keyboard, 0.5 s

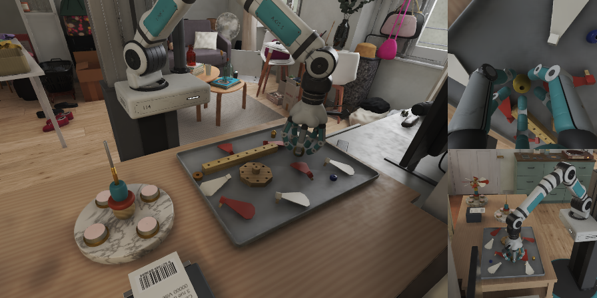R 249 394 615, 0 100 0, -87 0 -50, 43, tips 0 -30 147, 28 -9 147, 17 24 147, -17 24 147, -28 -9 147. Base. Camera 431, 2 56 83, 100 -3 0

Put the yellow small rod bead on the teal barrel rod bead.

> a1 f11 x3 thumb 0 2 0 index -3 1 0 middle -1 -2 0 ring 1 -2 0 little 2 1 0
